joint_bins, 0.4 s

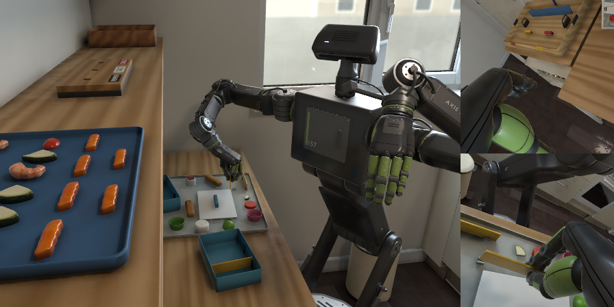R joints 76 87 -90 125 119 -83 -97, 232 -301 93, 0 0 -100, -65 76 0, 0, tips 14 38 124, 23 50 125, 6 54 125, -10 43 56, -22 42 51. L joints 110 70 -63 122 83 -116 68, 376 333 375, -1 1 -100, -90 -43 0, 96, tips 15 12 123, 21 -106 124, 4 -106 125, -13 -107 122, -28 -104 102. Torso joints 454. Base. Camera 1046 678 740, -59 -71 -40, -77 64 0

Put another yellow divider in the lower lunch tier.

129 86 135 114 123 169 202 0 128 128 128 128 128 128 128 128 128 128 128 128 128 128 128 128 128 128 128 128 128 128 255 128 128 128 128 128 128 128 128 128 128 128 128 128 128 128 128 128 128 128
